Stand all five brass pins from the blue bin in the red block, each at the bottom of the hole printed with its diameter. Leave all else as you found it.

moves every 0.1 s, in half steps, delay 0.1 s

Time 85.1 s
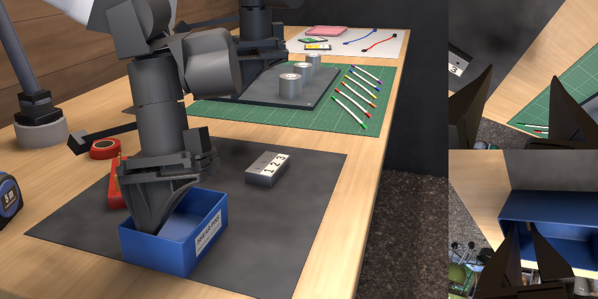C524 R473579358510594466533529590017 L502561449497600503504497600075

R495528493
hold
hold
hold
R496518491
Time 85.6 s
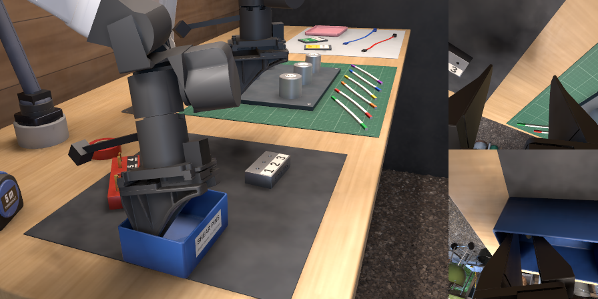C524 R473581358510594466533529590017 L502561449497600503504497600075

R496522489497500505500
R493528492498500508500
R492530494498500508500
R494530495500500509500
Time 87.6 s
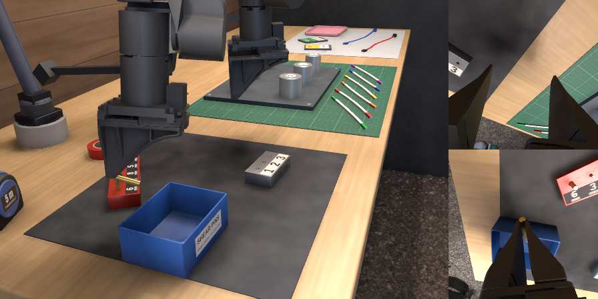C524 R459564377488598487508514599007 L502561449497600503504497600075

R429498588512482521509
R434522583510482525509
R441550573508482529509
R453566564507482530509
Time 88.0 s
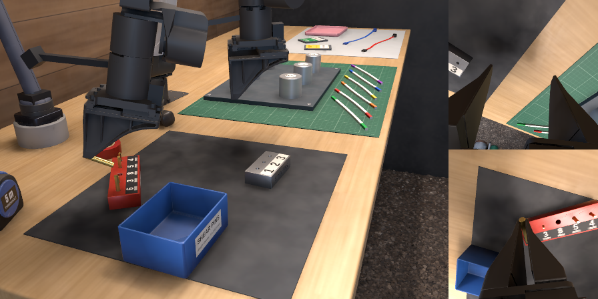C524 R446566393475596491493508599007 L502561449497600503504497600075

R464566549507486526509
R472554538505490521509
R483530521504494511509
R490516511502496505509
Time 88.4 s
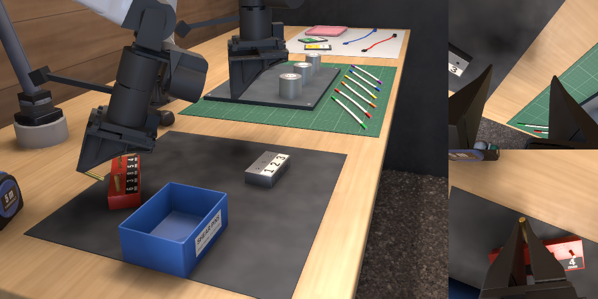C524 R440576401462592491484503599007 L502561449497600503504497600075

R496510504501498503509
R497510505501498503509
R497508505501500503509
R497508505501500503509
R497508505501500503509
R500510504502498501509
R511516501500498500509
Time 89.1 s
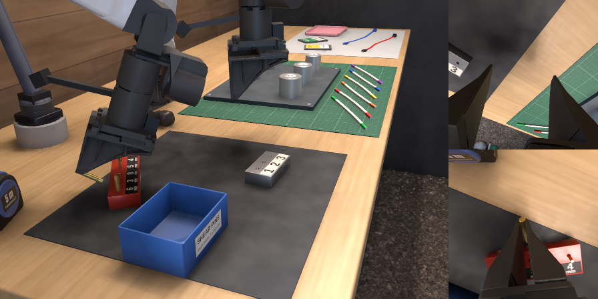C524 R440576401462592491483503599007 L502561449497600503504497600075

R521520499498496499509
R528516503499496497509
R530508504502498496509
R528500503502500496509
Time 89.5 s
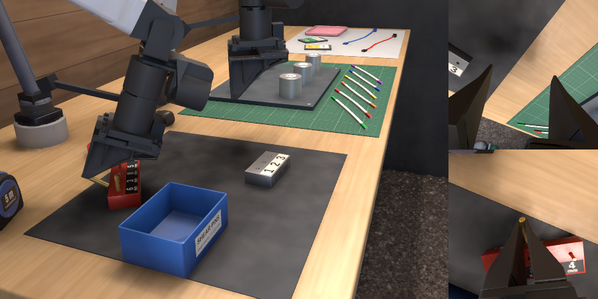C524 R442578401462592490483503598007 L502561449497600503504497600075

R525494504502498496509
R527490504501498494509
R530490504500500491509
R534488504502502483509
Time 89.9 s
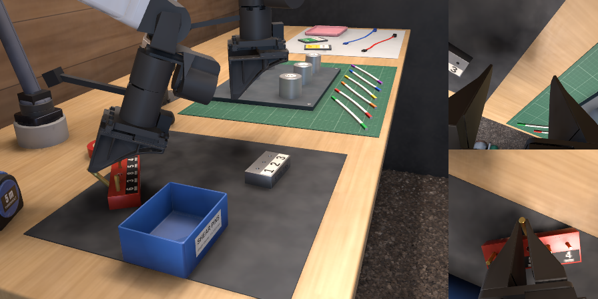C524 R445575402463592490482503598008 L502561449497600503504497600075

R533484505503500477500
R531486504503500472509
R528484503504502469509
R523486503504502469500
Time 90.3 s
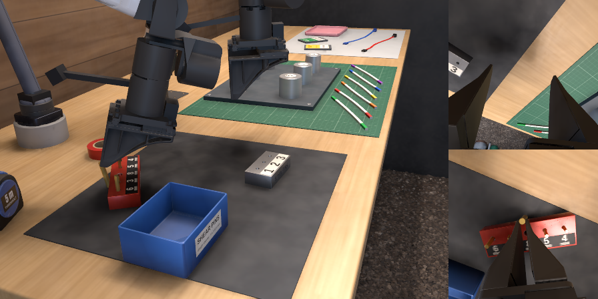C524 R450573403475597493484503599008 L502561449497600503504497600075

R519486503504500469500
R513490500503500468500
R506492501504500466500
R504492500504500466500
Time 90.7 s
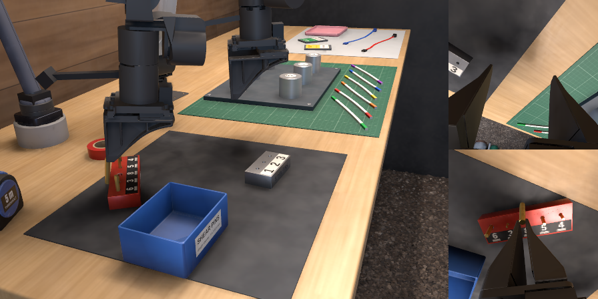C524 R452572404491600496484503599008 L502561449497600503504497600075

R502490501504500466500
R502492501504500466500
R502492501504500469500
R504494500503500477500
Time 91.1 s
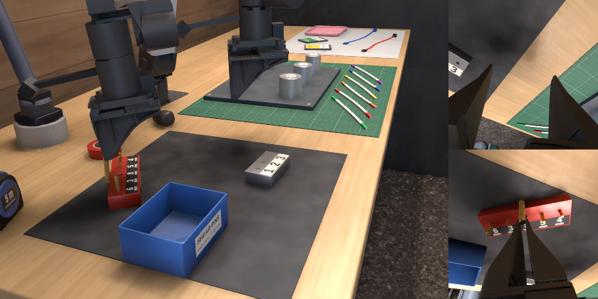C524 R452572403513599500484502599007 L502561449497600503504497600075

hold
hold
R500478500499500493490
R498462499
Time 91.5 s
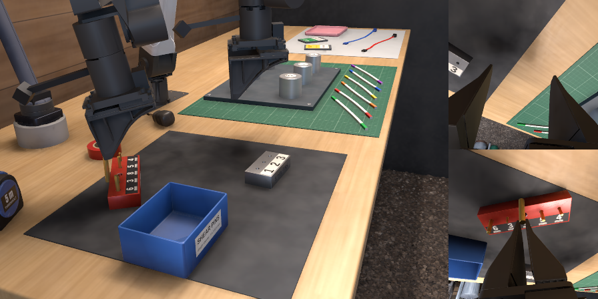C524 R452571403517598501484502599007 L502561449497600503504497600075

R500464500
R510478503497500496500
R524488505
R535496506498500495500
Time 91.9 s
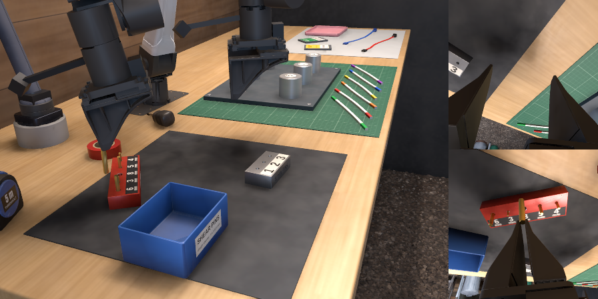C524 R452567404519598501484502599007 L502561449497600503504497600075

R531506504
R523508503
R519506503
R515500501
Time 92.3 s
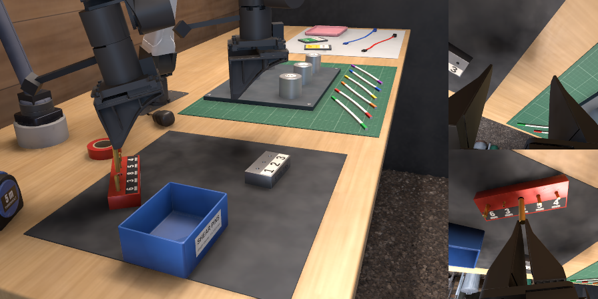C524 R456568404519598501484502599007 L502561449497600503504497600075

hold
hold
R508498497
R506498496
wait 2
R504496496
R505496494496502498500
R504496496
hold
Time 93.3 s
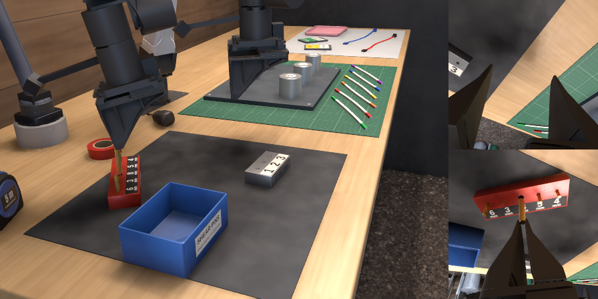C524 R457568404520598500485503599007 L502561449497600503504497600075

hold
R503506499499500502500
R502514501498500504500
R501518498499500506500
R501518498499500506500
R502514501
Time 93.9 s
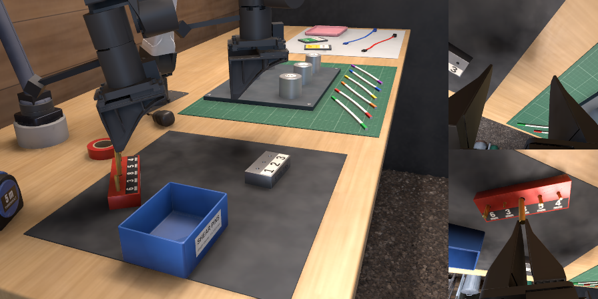C524 R456569404518598500484503599007 L502561449497600503504497600075

hold
R501508498498500504500
hold
hold
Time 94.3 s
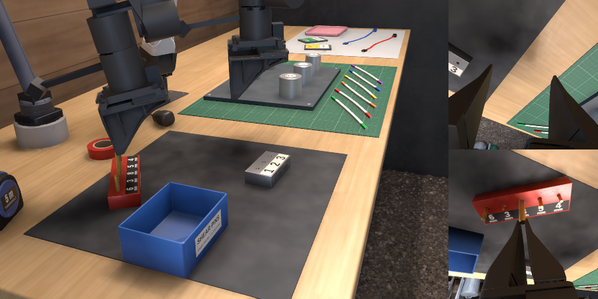C524 R456571404516599500484503599007 L502561449497600503504497600075

R498514499498500504508
R496524500
R495528497
R495526497
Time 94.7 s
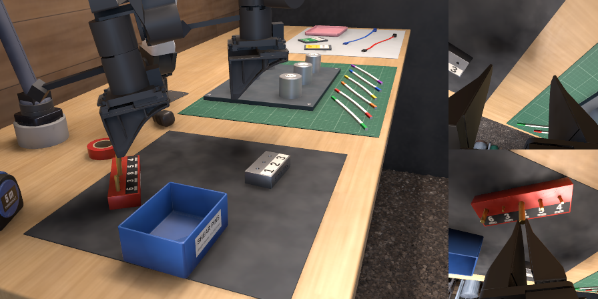C524 R456572404516599499484503599007 L502561449497600503504497600075

hold
R496518498498500504500
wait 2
R496518498498500504510
R496518498498500504509
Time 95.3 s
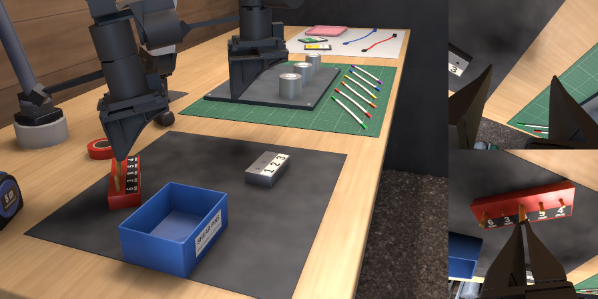C524 R456573404516599500484503599009 L502561449497600503504497600075

hold
hold
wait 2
R500474500500500500500
R499434502500500496540
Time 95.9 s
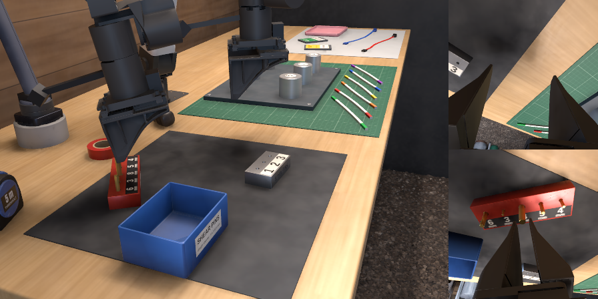C524 R456573404516599500484503599016 L502561449497600503504497600075

R495410502501500494540
R488412501502500492539
R488436501
R495464502
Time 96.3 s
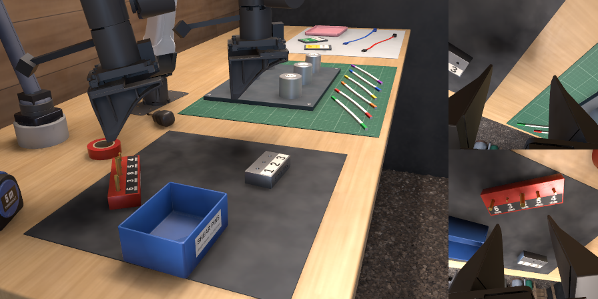C524 R454560404516599500484503599059 L502561449497600503504497600075

hold
hold
hold
R499488502
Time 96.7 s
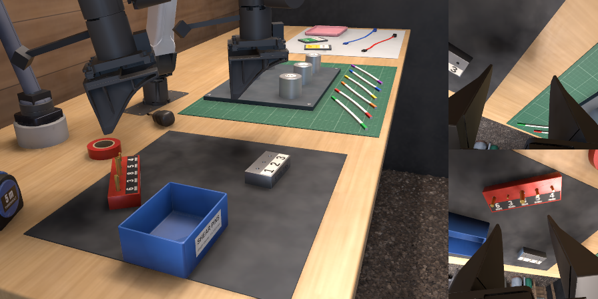C524 R454559404517599500484503599059 L502561449497600503504497600075

hold
hold
hold
hold
